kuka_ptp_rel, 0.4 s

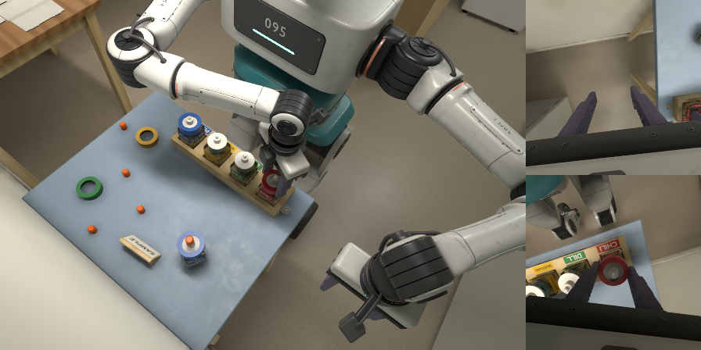R joints 86 -11 -89 97 -94 93 135, 274 130 101, 0 0 -100, 44 90 0, 57. L joints 97 72 -85 105 -85 100 -147, 420 385 179, 0 0 -100, 0 -100 0, 68. Torso joints 343. Base. Camera 608 272 800, -42 -22 -88, -60 79 9

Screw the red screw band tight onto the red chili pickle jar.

R: PTP_REL {A1 -0.02, A2 -0.02, A3 0.01, A4 -0.05, A5 0.05, A6 0.01, A7 -0.21}
R: GRIP(68.2)
